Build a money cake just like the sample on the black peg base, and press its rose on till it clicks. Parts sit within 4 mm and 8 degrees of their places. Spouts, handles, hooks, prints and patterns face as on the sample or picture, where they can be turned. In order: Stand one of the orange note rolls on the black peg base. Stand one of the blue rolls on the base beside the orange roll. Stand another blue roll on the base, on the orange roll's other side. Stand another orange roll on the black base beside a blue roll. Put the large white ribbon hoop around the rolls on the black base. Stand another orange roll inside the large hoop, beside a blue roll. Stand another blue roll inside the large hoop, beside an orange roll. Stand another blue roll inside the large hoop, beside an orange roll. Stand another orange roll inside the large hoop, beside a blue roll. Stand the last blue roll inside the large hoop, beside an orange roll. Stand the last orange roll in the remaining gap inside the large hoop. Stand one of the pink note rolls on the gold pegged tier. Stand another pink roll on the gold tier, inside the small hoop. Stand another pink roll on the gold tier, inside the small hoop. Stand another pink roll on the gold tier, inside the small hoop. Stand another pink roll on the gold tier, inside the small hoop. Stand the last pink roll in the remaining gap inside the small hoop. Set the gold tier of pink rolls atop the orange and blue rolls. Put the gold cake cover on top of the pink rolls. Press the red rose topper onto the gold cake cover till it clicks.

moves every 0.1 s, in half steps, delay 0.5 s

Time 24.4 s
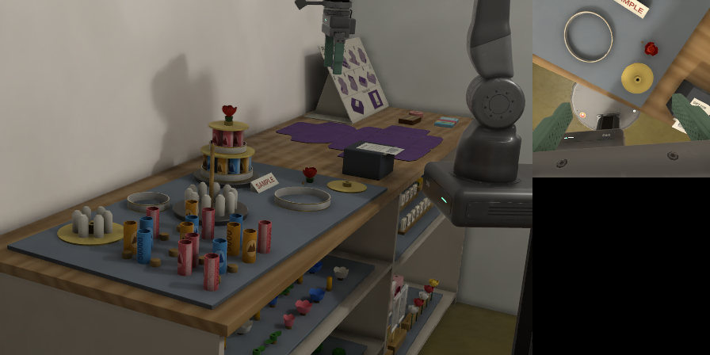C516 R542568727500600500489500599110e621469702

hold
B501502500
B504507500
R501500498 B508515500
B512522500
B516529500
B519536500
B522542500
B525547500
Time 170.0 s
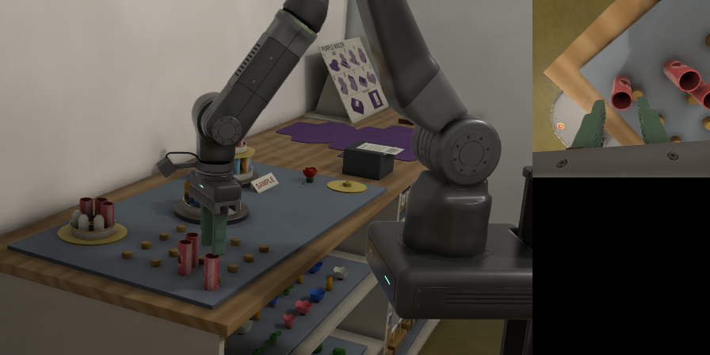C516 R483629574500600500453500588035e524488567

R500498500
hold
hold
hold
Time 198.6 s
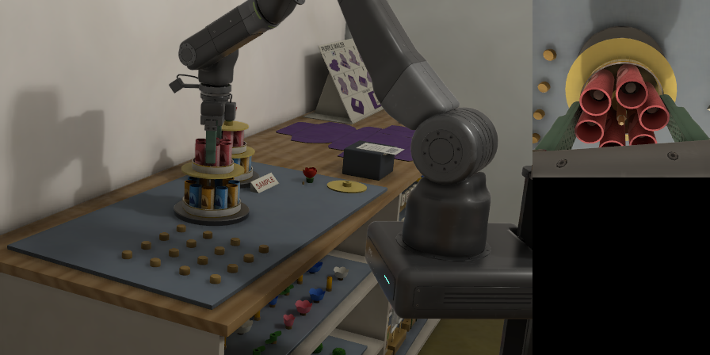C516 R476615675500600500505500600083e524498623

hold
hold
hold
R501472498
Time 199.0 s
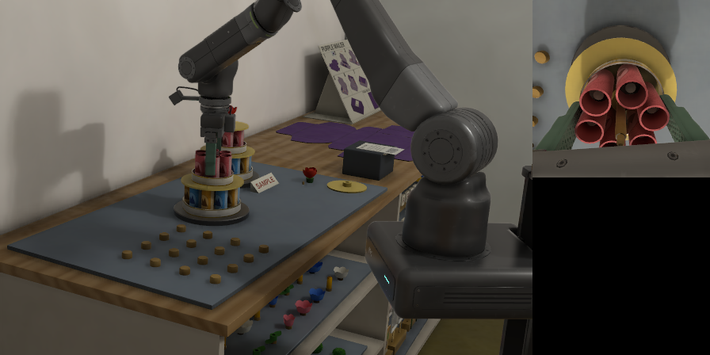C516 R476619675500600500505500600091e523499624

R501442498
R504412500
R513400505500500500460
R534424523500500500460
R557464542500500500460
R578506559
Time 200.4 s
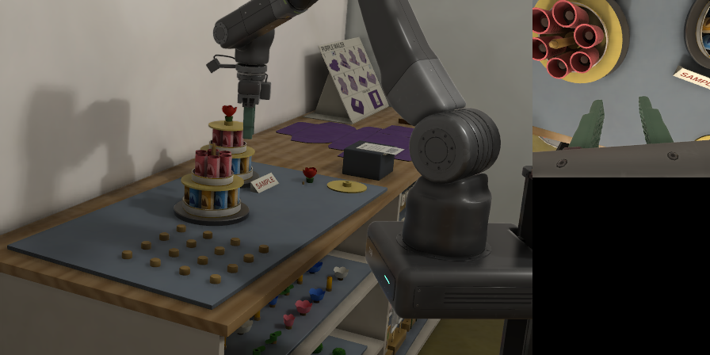C516 R499606694500600500505500600038e539492632

R592546568
R592546568
R593544571
R593544571
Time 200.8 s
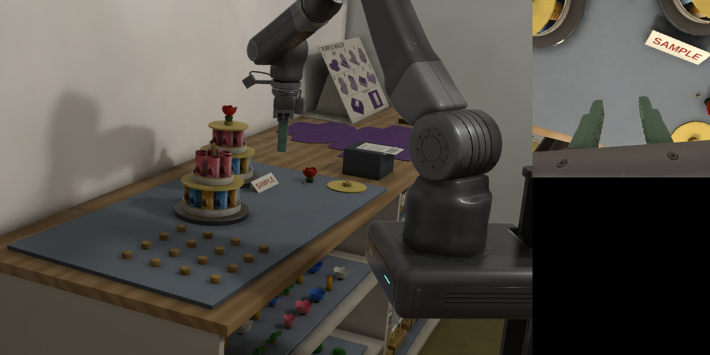C516 R519616710500600500505500600038e545498645

R588544567
R572536554
R550524538
R525512518
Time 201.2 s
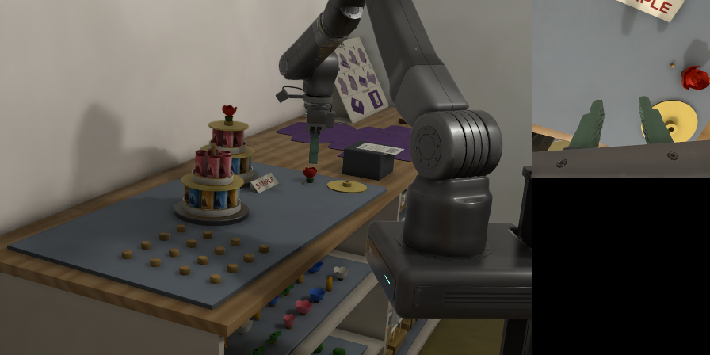C516 R537625723500600500505501600038e551505655

hold
R501498498
hold
hold
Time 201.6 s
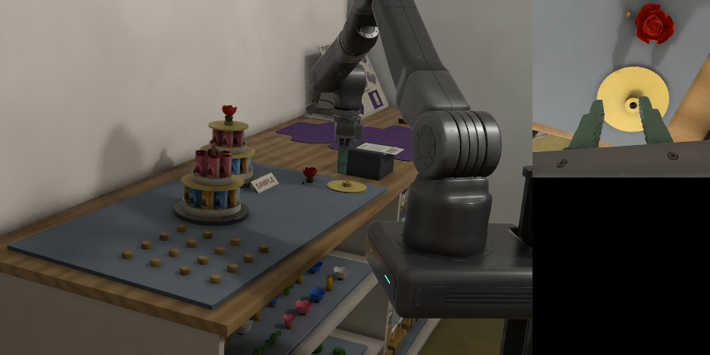C516 R556635739500600500505500600038e561517668

hold
R497500497
hold
hold
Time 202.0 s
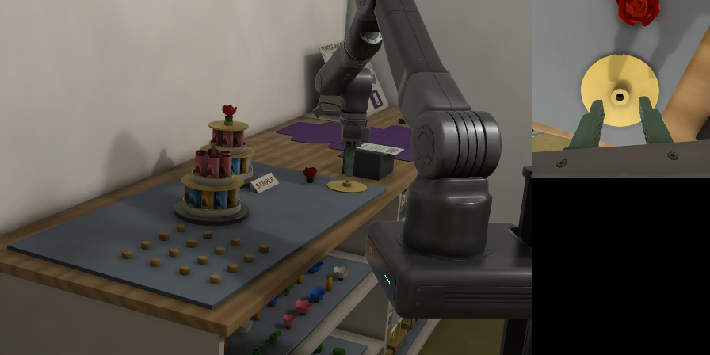C516 R558636740500600500505500600038e561517669

hold
R501514498
R501530498
R501536498
R501528498
R501516498
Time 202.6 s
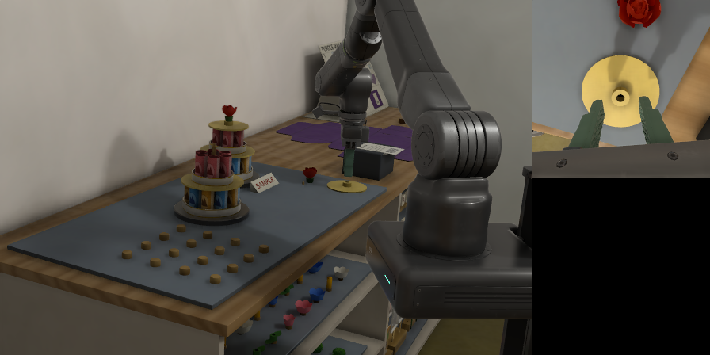C516 R558636740500600500505500600038e561517669

hold
hold
R499498497502500501479
R499498497
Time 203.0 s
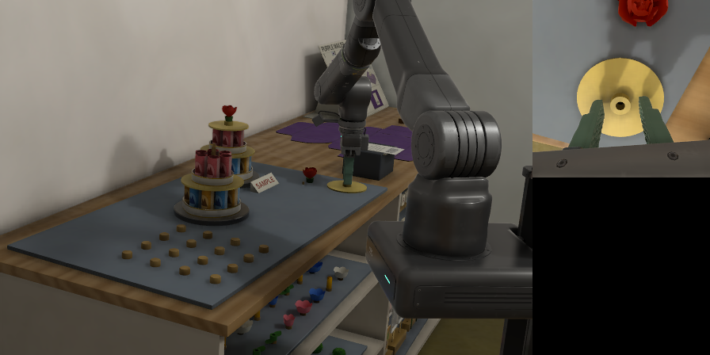C516 R558643740500600500505500600038e560521671

R501498498500500500500
R501498498
hold
hold
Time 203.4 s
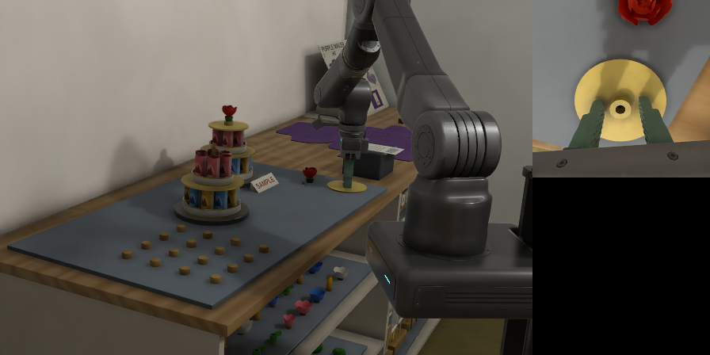C516 R558644740500600500505500600038e560522672

R494478493
R484456486
R458444465
R431444444
R413446431
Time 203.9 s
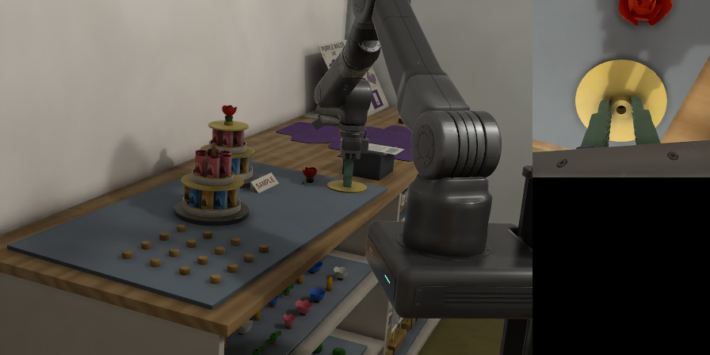C516 R558643740500600500505500600022e560522672

R408448427
R408450427
R409450428
R409452428
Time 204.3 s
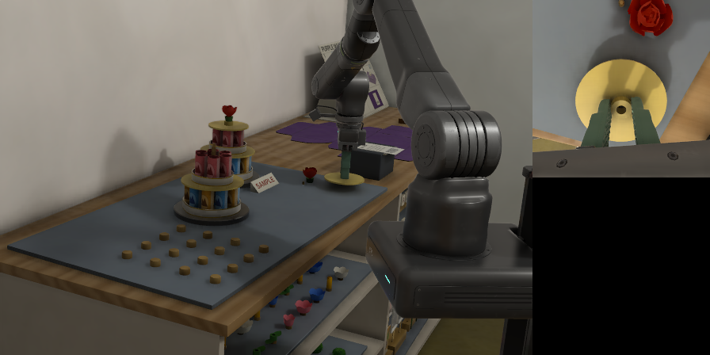C516 R554636737500600500505500600022e559516667

R408450427
R408450425
R410450426
R410452426
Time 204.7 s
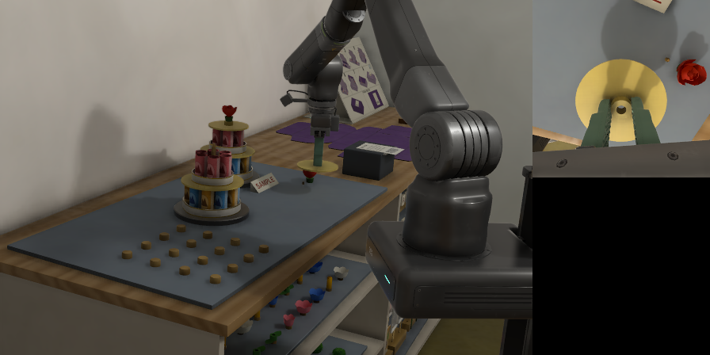C516 R532624720500600501505499600022e548502650

R409450428
R409450428
R409452428
R411456429
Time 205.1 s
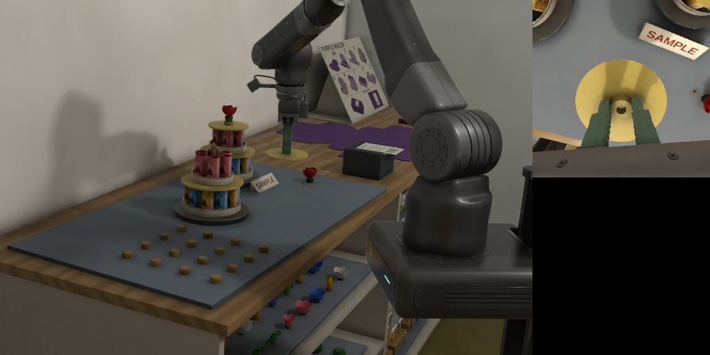C516 R515614706500600501505499600022e542496640

R418466433
R440492450
R464516470
R486518486
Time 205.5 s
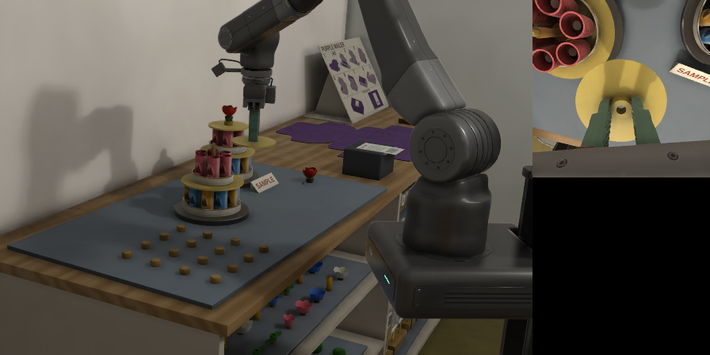C516 R495604690500600501505499600022e537491627

hold
hold
hold
hold
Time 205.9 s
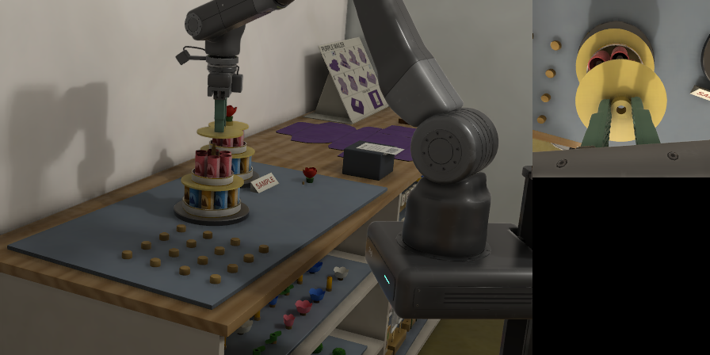C516 R477598676500600500505499600022e530491619

hold
R504498500
hold
hold
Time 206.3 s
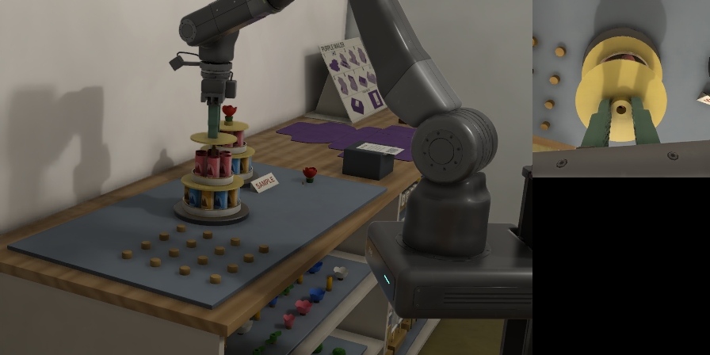C516 R476600675500600500505500600022e530491619

hold
R503508499
R503518499
R501522498
R501522498
R503524499
R503522499500500500512
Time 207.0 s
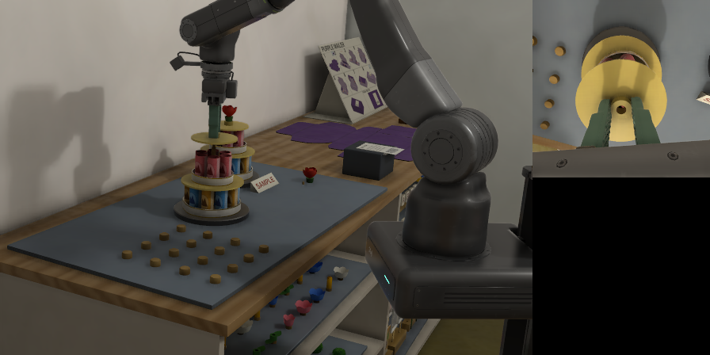C516 R476600675500600500505500600022e530491619

R503512499
hold
hold
hold
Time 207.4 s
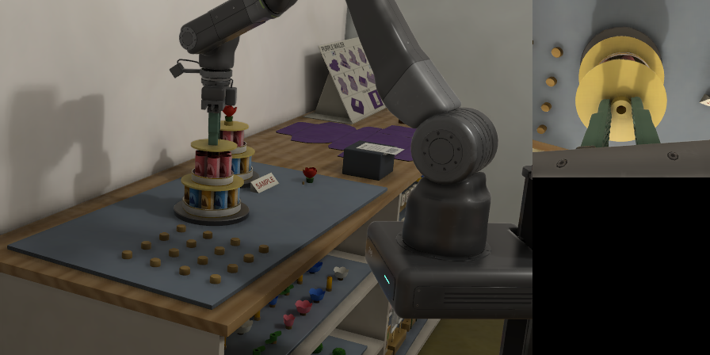C516 R476605675500600500505500600022e528493620

hold
hold
hold
R503474499
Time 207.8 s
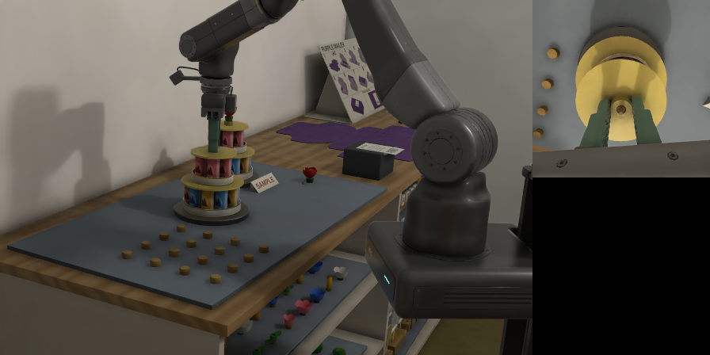C516 R476608675500600500505500600034e527494621

R505452504500500500520
R523456524
R544480548
R562508574
R575532586
R579542591
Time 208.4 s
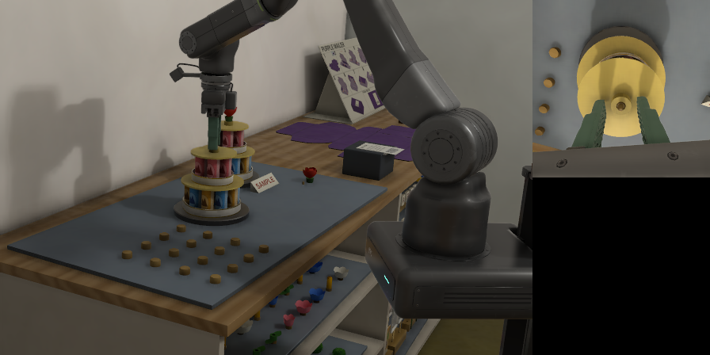C516 R476603675500600500505500600034e529492620

R577542591
R577544591
R578544589
R577542591
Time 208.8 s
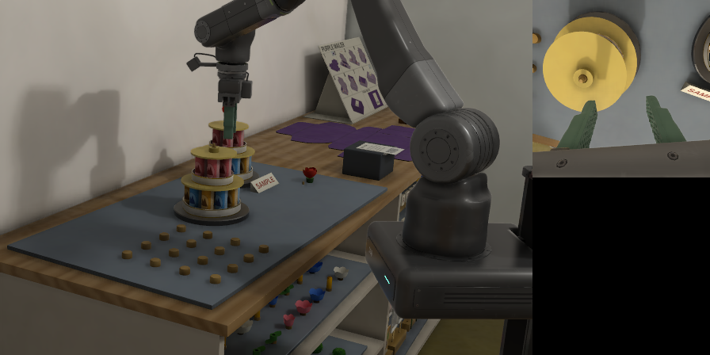C516 R486603688500600500505500600054e532492625

R577542591
R577544591
R577542591
R577542591
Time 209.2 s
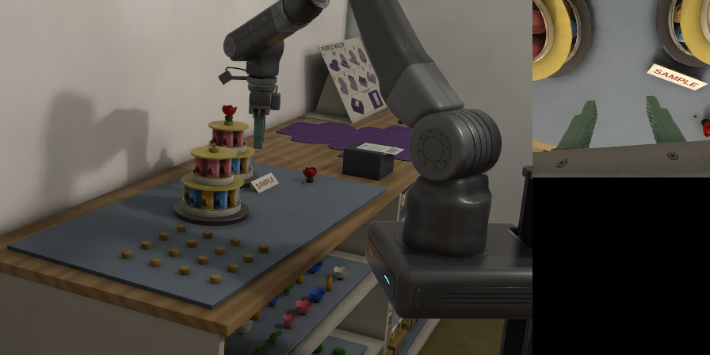C516 R502613708500600500505500600054e536499639

R574542587
R561534572
R543522550
R521510523
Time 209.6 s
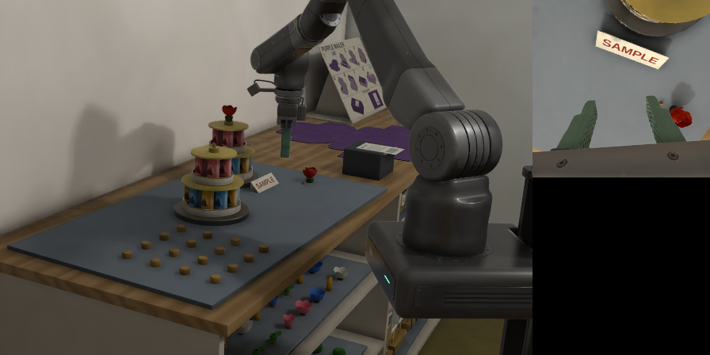C516 R521624731500600500505500600054e543512658

R507502505
R501498498
hold
hold
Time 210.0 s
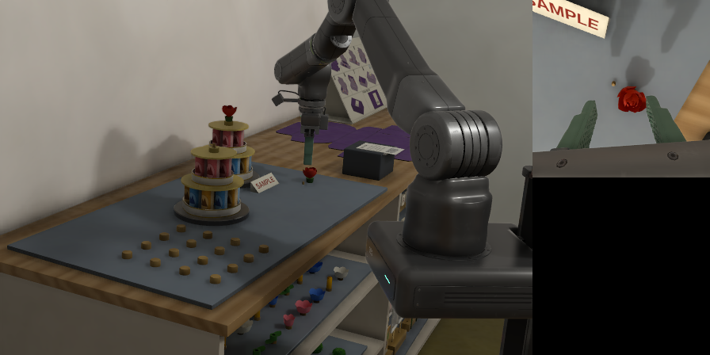C516 R534631747500600500505500600054e549524669

hold
R499498497
hold
R498498499
hold
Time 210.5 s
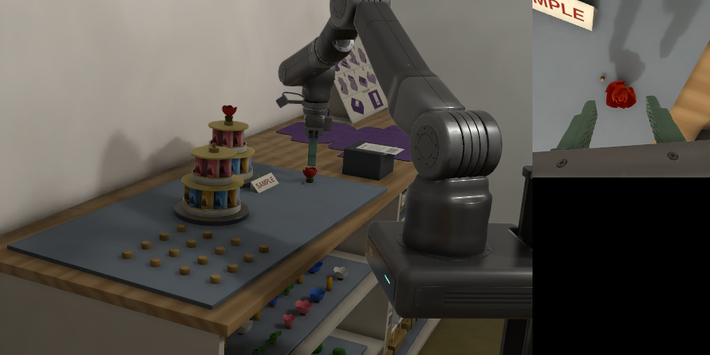C516 R535632748500600500505500600054e549525669

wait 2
R500520496
R500542496
R500548496
R501538498
R501520498
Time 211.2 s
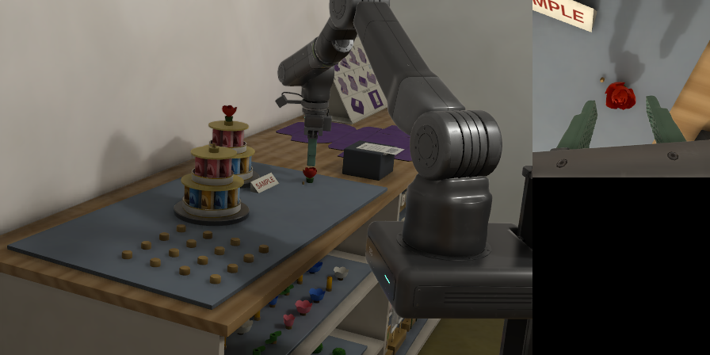C516 R535632748500600500505500600054e549525669

hold
hold
R501498498500500500476
hold
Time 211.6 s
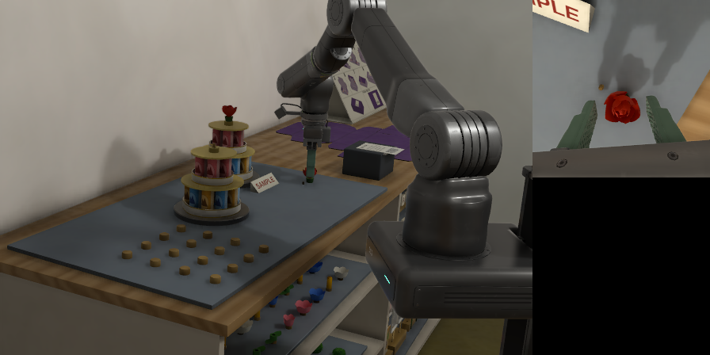C516 R534640747500600500505500600054e548529671

hold
hold
hold
hold
R501498498500500500493
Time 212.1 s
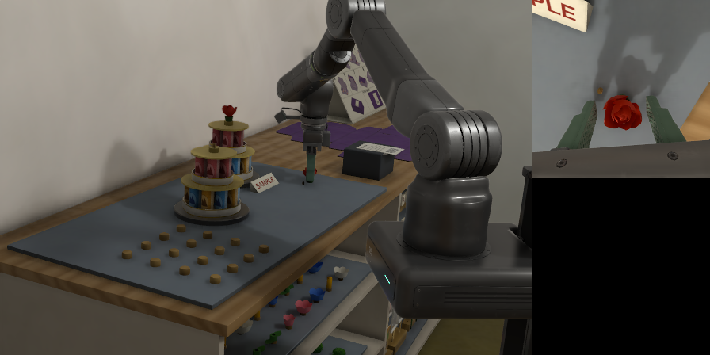C516 R534642747500600500505500600054e548530672

R501498498500500500504
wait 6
R498480495
R492458488500498500500
R473446464500490500500
R452444439500482500500
R439444424500470500500
